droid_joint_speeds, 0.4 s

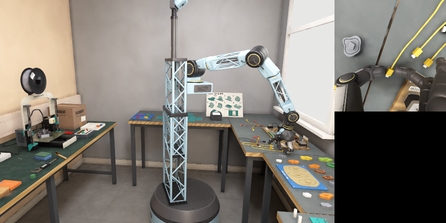R joints 56 76 22 84 -30 32 -111, 601 -420 7, 0 16 -99, 2 99 16, 22, tips 0 -24 157, 30 119 162, 0 21 160, -30 115 165. Torso joints 738. Base. Camera -506 -1774 635, 19 96 -21, 98 -19 0

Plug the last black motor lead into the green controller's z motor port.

[0.01, -0.05, 0.01, 0.04, 0.01, 0.01, 0.00, 0.85, 0.000, 0.002, 0.003, 0.000, 0.004, -0.004, 0.000, 0.000, 0.000, 0.000, 0.010, -0.007, 0.000, 0.000, 0.000, 0.000]
